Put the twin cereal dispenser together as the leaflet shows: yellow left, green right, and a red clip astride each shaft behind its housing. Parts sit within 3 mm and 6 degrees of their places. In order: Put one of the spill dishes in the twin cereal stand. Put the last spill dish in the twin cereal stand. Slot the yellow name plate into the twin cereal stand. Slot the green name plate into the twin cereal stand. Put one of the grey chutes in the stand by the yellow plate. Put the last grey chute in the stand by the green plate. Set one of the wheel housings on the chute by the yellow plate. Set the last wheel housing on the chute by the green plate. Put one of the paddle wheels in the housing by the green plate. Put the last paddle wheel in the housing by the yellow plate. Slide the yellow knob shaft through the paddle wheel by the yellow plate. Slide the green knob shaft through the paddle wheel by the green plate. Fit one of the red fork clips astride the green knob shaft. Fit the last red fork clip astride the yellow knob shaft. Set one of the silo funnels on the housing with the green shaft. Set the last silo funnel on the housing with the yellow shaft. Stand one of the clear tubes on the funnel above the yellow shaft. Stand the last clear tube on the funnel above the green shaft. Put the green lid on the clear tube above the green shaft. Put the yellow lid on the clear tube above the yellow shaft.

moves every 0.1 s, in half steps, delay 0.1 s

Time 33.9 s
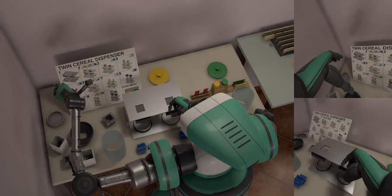C559 R523879459454588490461490592006t515531624i515563626m507544574r490541566l478539559e631879443 L406839460505593537579519441096t515512623i521394624m504394625r487393622l472396602e434814344

R582490572503490482500
R587492566504488480500
R592492559504488480500
R595492554506488481500
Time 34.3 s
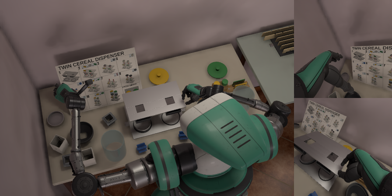C559 R542877474468594489452494588006t515531624i515563626m507544574r490541566l478539559e646867445 L406839460505593537579519441096t515512623i521394624m504394625r487393622l472396602e434814344

R596492550506488481500
R599494549507488479500
R599496549509486480500
R592496550509486480500
